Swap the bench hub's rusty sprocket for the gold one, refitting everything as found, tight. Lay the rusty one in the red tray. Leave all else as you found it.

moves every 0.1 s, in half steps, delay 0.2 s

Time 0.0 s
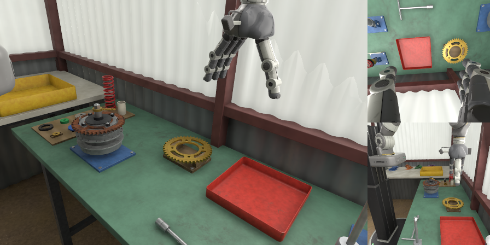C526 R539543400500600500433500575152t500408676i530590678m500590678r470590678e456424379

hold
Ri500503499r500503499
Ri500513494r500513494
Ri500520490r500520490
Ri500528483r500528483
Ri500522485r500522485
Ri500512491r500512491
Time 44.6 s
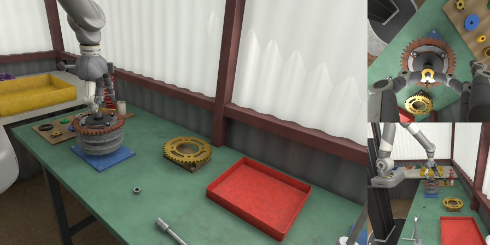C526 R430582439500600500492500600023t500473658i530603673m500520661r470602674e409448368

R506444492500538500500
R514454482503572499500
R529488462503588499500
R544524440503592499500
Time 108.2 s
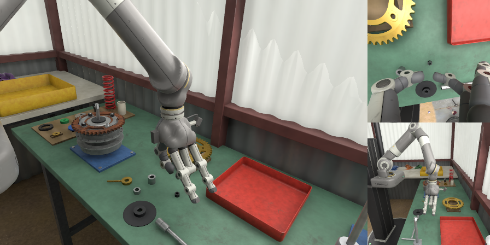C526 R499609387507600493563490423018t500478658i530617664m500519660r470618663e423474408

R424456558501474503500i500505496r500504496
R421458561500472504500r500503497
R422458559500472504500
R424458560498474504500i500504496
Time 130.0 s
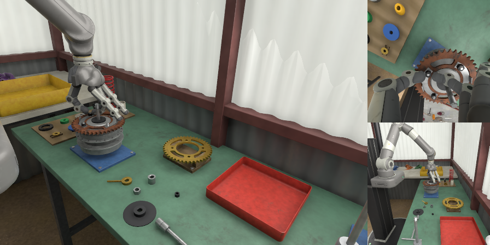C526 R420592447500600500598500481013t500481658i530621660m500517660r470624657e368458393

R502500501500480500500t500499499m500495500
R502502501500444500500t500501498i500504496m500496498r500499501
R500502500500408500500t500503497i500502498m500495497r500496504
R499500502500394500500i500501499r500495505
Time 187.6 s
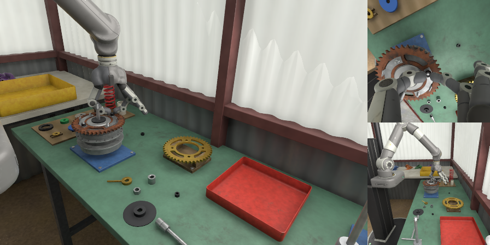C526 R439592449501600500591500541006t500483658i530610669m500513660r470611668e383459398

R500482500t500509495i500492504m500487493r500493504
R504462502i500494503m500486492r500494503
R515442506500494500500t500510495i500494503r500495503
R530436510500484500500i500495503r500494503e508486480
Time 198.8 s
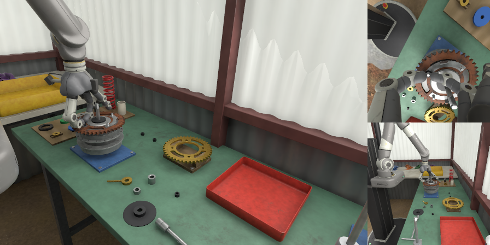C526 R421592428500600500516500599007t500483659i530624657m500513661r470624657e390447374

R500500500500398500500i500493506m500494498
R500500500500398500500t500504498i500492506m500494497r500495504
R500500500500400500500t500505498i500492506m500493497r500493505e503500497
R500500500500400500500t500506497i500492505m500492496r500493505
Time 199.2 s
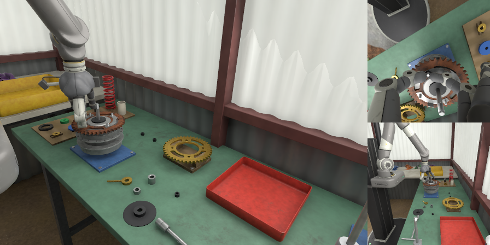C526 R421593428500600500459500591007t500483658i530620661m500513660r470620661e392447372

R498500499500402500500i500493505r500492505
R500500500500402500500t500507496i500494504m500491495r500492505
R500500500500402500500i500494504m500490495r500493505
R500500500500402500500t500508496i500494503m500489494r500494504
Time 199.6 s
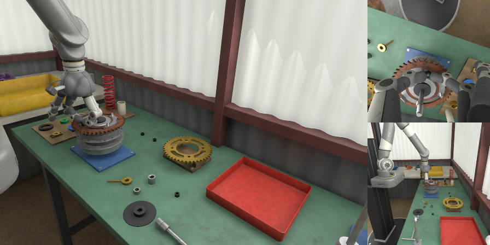C526 R421592428500600500407500537006t500483658i530611667m500513660r470612667e394447371

R500500500500414500500i500495503m500488494r500495503
R500500500500452500500t500509495i500495503m500488493r500496502
Ri500496502m500487493r500495502
Ri500495502m500486492r500495503
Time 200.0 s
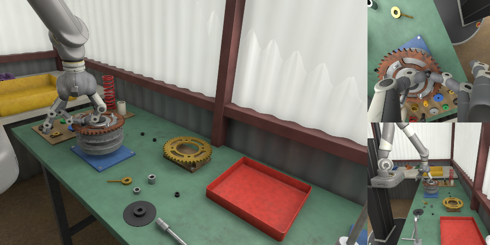C526 R421592428500600500406500465006t500483658i530604672m500513660r470604672e396447370

Rt500510494i500495502r500495503
Rt500506496i500498501m500490495r500498501
Rt500502499i500502499m500498499r500501499
R497500501500502500500t500499500i500503499m500501500r500503498
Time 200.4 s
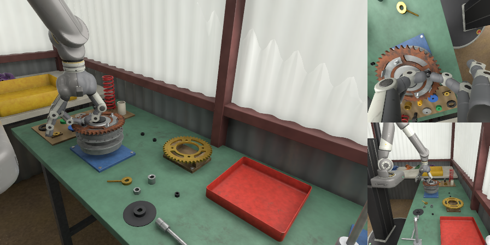C526 R421592428500600501408500460006t500483658i530598674m500513660r470599675e396447370

R497500501500510500500t500497500m500503500
R500500500498526499500t500496500m500504500
R500500500500558500500
R500500500500586500500t500499500i500511494m500502500r500511494
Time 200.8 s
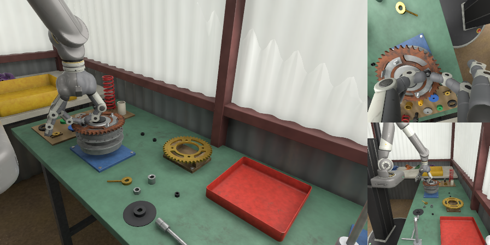C526 R420592428500600501407500463008t500482658i530600674m500513660r470600674e396447370

R500500500500596500500i500516490r500515491e488500508
R501500503500598500500t500501500i500516489r500516489
R501500503500600500500i500513490r500513490
R502500501500602500500i500509492r500510492
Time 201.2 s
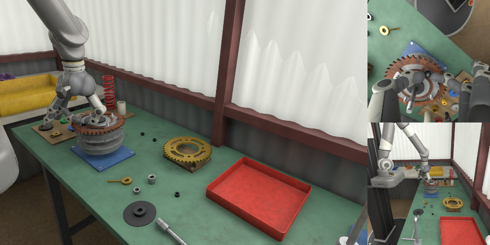C526 R421592428500600500402500521014t500480658i530609669m500517660r470609669e394447371

R500500500500604500500i500506495
R500500500500602500500i500504497
R502500501500602500500r500502499
R503500499500602500500e485502505
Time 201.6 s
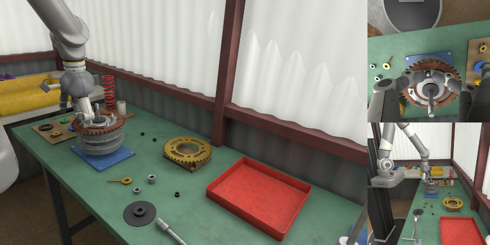C526 R421592428500600500446500584013t500480658i530622659m500517660r470623658e392447373

R501500498500580500500
R500500500500536500500
hold
R500498500500500500500
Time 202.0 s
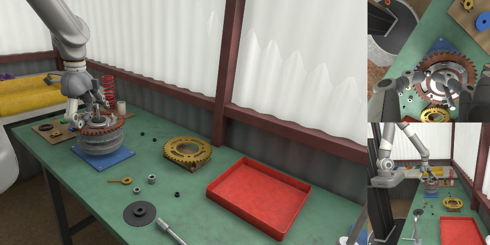C526 R421593428500600500515500599013t500480658i530625657m500517660r470625657e390447374

hold
R500500500
Rt500506500m500495500
hold
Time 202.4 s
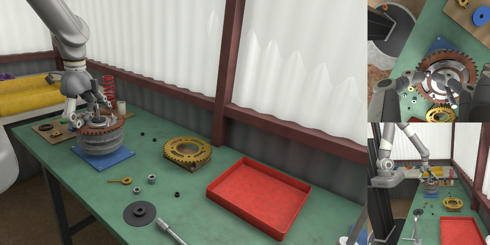C526 R421592428500600500519500598013t500480658i530625657m500517660r470625657e390447373

R500500500500494500500m500495500
R500500500500488500500t500499499m500498500
R500502500500464500500t500503497i500499501m500494497r500498502
R500502500500428500500i500497503r500496503
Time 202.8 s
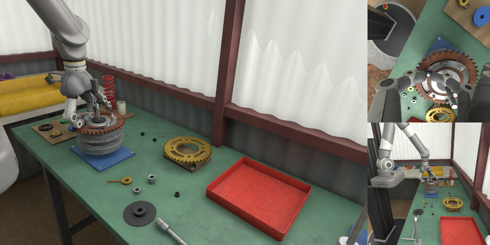C526 R421592428500600500517500599007t500484659i530625657m500514661r470625657e390447374

R498500499500404500500t500504498i500496504r500496504
R498500499500398500500i500495504m500494497r500495504
R498500499500398500500t500505497i500495504m500493496r500493505
R498500499500400500500i500497502m500492496r500494505
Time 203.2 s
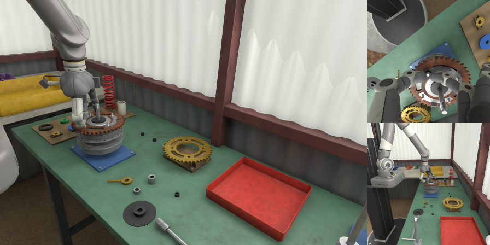C526 R421592428500600500468500595006t500483658i530622659m500513660r470621660e392447373

R498500499499402502500t500506497i500499500r500493505
R498500499499402502500i500501499m500491495r500493505
R498500499500402500500t500507496i500502499m500490494r500496503e503500499
R499500497500402500500i500502498m500489494r500495503
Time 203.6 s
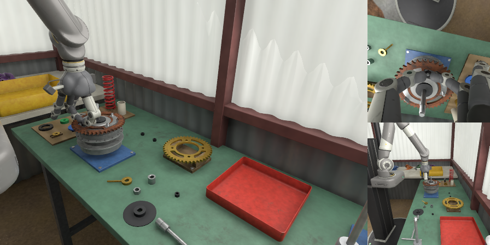C526 R421592428500600500411500545006t500483658i530612667m500513660r470615665e394447371

R501500498500404500500
R500500500500432500500t500509495i500499501m500488493
R500500500500472500500i500493504m500487493r500495503
Ri500492505m500487492r500494503
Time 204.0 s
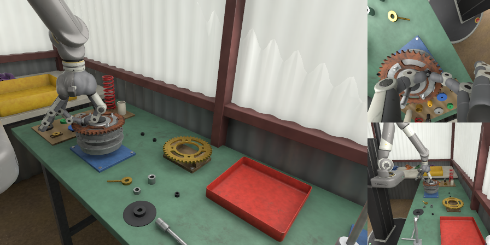C526 R421592428500600500404500472006t500483659i530612667m500513660r470608670e395447371

Rt500510495i500495503m500486492r500494503
Rt500509495i500495503m500487492r500495502
Rt500504498i500499501m500494497r500501500
R498500499500502500500t500499500i500502499m500501500r500504498
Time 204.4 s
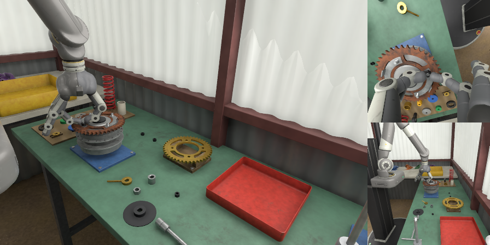C526 R421592428500600500408500460006t500483659i530606671m500513660r470602673e396447370

R498500499500506500500t500498500m500502500
R500502500500514500500t500496500m500504500
R500502500500542500500
R499500502500576500500i500501499m500503500r500501499
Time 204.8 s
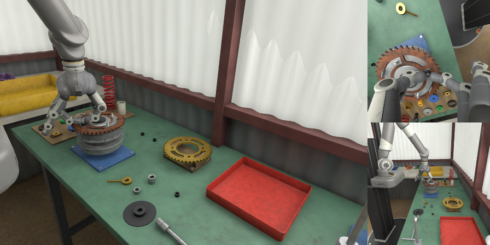C526 R420592428500600500407500463008t500482659i530606671m500513660r470604672e396447370

R499498502500594500500t500500499i500509493r500510493
R502500501500598500500i500512491r500514491
R502500501500598500500i500514490r500513491
R502500501500598500500t500501500i500510492r500510492e487500505
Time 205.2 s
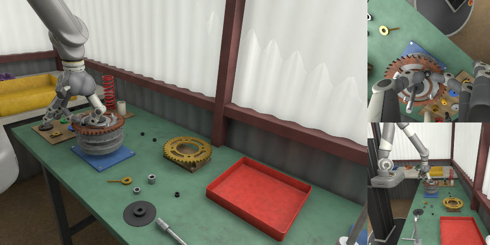C526 R420592428500600500402500521014t500480658i530611667m500517660r470609668e395447371

R500498500500598500500i500506495r500507494
R499500502500600500500r500506496
R502500501500602500500i500505496
R502500501500602500500
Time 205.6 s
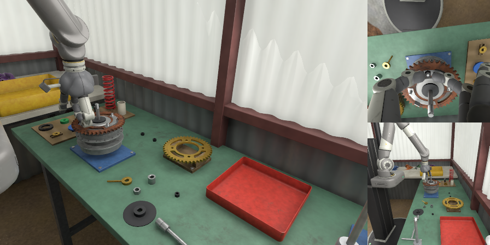C526 R421592428500600500444500583013t500480658i530621660m500517660r470622659e393447372

R500500500500598500500i500503497
R501500498500562500500
R503500499500522500500
hold
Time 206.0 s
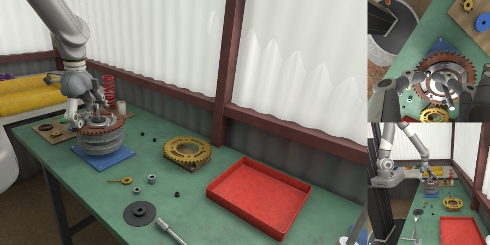C526 R421592428500600500509500600013t500480658i530625657m500517660r470624657e391447373

hold
Rt500503500m500496500
R500500500500496500500t500505500m500494500
R498500499500490500500t500505500
R498500499500480500500t500501500m500494500
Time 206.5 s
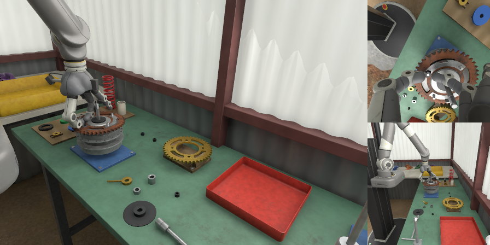C526 R421592428500600500519500598012t500481658i530625657m500516660r470624657e391447373

R497500501500446500500t500501498i500499501m500496497e498500499
R497500501500412500500t500502497i500495504m500495496r500496504
R498500499500400500500t500505497i500493506m500494496r500493506
R501500498500398500500i500493506r500493506
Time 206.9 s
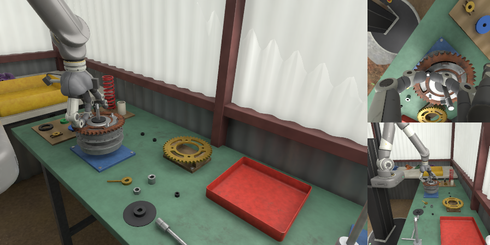C526 R421592428500600500497500600006t500483659i530625657m500512661r470624657e391447373

R501500498500398500500i500493506m500493497
R500500500500400500500t500506497i500493505m500492497r500495504
R500500500500402500500
R500500500500402500500t500507496i500496503m500491495r500495503
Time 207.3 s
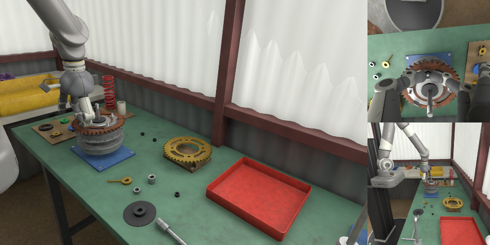C526 R420592428500600500427500568006t500483658i530617663m500512660r470618663e393447372

R500500500500402500500i500494504m500490495r500496502
R500500500500402500500t500508496i500494504r500496503
R500500500500414500500t500509495m500489494r500493505
R499500502499452502500i500496502m500488494r500492505
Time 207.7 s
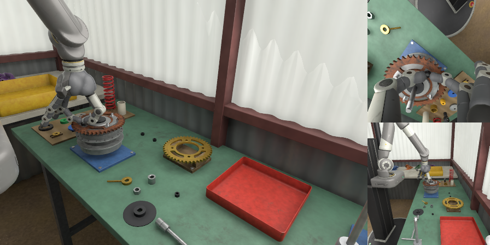C526 R420592428500600500400500499006t500483658i530611668m500512660r470612667e395447370

Ri500496502m500487493r500496502
Rt500510494i500495503r500497501
Ri500494503m500486492r500496502
Rt500507496i500497502m500490495r500497502
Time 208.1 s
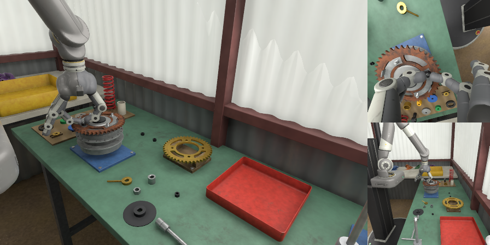C526 R421592428500600500409500459006t500483659i530604672m500512660r470604672e396447370

Rt500502499i500502499m500498499r500501500
R499500502500504500500t500499500i500504498m500501500
R499502502500512500500t500497500m500503500r500502499
R499502502500528500500t500496500m500504500e491500505
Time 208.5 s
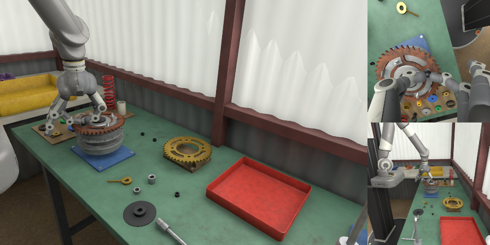C526 R421592428500600500408500460006t500483659i530601674m500512660r470602673e396447370

R500500500500560500500t500497500i500503498m500504500r500503498
R498498499500586500500t500499500i500510493r500510493
R500500500500598500500t500501500i500515490r500514491
R501500503500598500500i500515490r500514489
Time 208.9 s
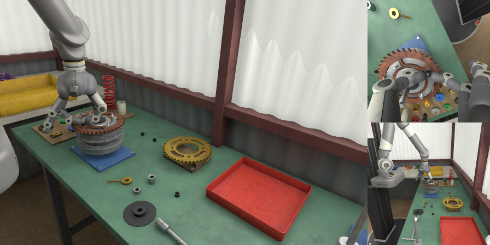C526 R420592428500600500401500484013t500480659i530604672m500516661r470605672e395447371

R501500503500598500500i500511492r500511492
R500500500500598500500i500506495r500507494
R500500500500598500500t500501499i500503497
R502500501500600500500r500502498e484500508
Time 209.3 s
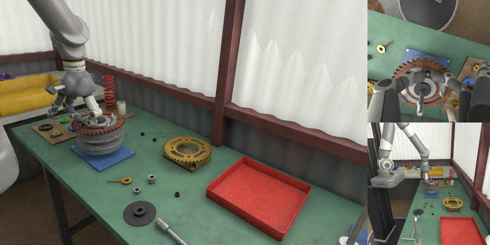C526 R421592428500600500412500548013t500480658i530620661m500517661r470618662e394447371

R502500501500602500500i500502498
R500500500500602500500i500504496
R503500499500584500500
R500500500500542500500
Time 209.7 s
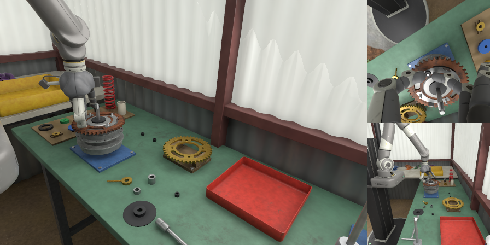C526 R421592429500600500480500598013t500481658i530621660m500517661r470624657e391447373

hold
hold
hold
R503498499t500505500i500503497m500494499
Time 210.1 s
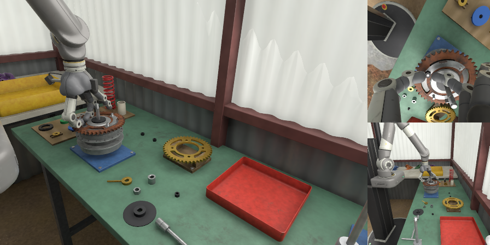C526 R421592429500600500519500598012t500481658i530622659m500517661r470624657e390447373

R503498499500498500500
R500500500500492500500m500495500
R499500502500480500500t500500499i500503497m500499500
R499500502500446500500t500503498i500502498m500494497r500498502
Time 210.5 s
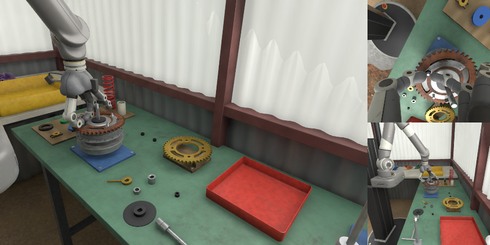C526 R421592428500600500518500598007t500483658i530621660m500513660r470624657e390447373

R500500500500412500500t500506496i500498501m500490494r500493506
R500500500500400500500t500509494i500495504m500486491r500493506
R498500499500398500500i500493505r500492506
R498500499500398500500t500510495i500495504r500492506
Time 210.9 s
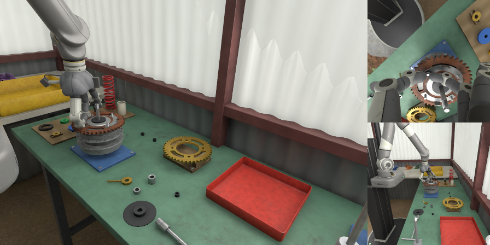C526 R421592428500600500478500597006t500483658i530619662m500513660r470622659e391447372

R498500499500400500500i500497502r500492506
R500500500500402500500i500499500r500492505
R501500498500402500500r500492505
R499500497500402500500r500492505
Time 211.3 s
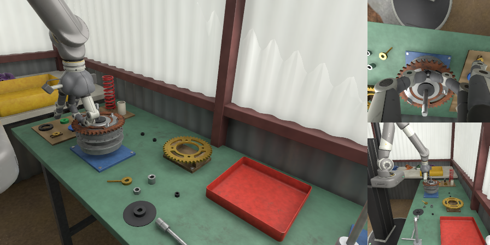C526 R421592428500600500415500553006t500483658i530609670m500513660r470613666e394447371

R499500497500402500500m500485491r500492505e500500500
R500500500500416500500t500510494i500505497r500492504
R500500500498452499500
hold
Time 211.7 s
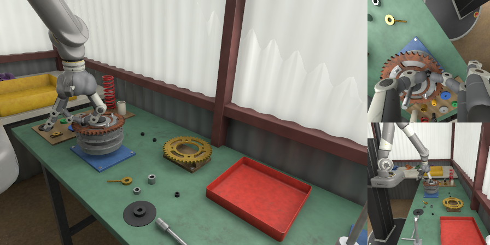C526 R421592428500600501402500480006t500483658i530603674m500513660r470603673e395446370

Rr500496501
hold
Rt500506497m500490495r500499501
Rt500502499m500497499r500502499
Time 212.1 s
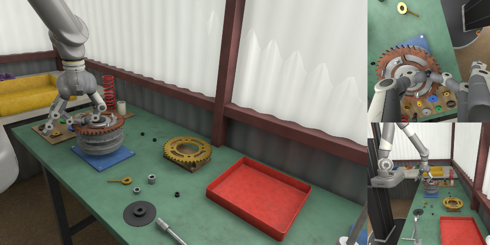C526 R421592428500600500408500460006t500483658i530607671m500513660r470596675e395446371

R498500499500504500500t500499500m500501500r500503499
R500500500500510500500t500497500m500503500
R500500500500526500500t500496500m500504500r500501500
R500500500500558500500t500498500i500504498m500504500r500506497
R500500500500586500500i500508495r500515491
